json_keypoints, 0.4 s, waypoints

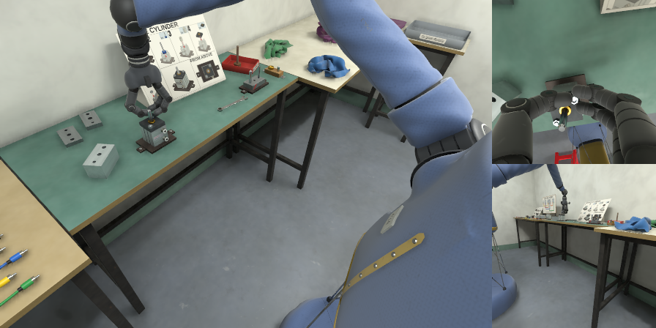R 936 -148 894, 1 0 -100, -40 -92 0, 1, tips 0 -14 159, 15 6 158, -15 14 160. Base. Camera 276 383 1420, 34 -64 -69, -87 -50 4
{"arm": {"points": [934.3, -148.1, 1014.0, 939.8, -138.3, 894.0, 931.3, -157.8, 893.9], "thumb": [0.0, -13.8, 158.6], "index": [15.2, 5.6, 157.6], "middle": [-15.2, 14.2, 160.5]}, "base": [0.0, 0.0, 0.000]}

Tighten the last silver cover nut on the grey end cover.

{"arm": {"points": [929.7, -152.3, 1013.3, 939.6, -148.6, 893.3, 920.8, -155.6, 893.3], "thumb": [0.0, -2.9, 151.7], "index": [15.2, 1.6, 154.9], "middle": [-15.2, 3.7, 155.1]}, "base": [-0.1, 0.0, 0.000]}
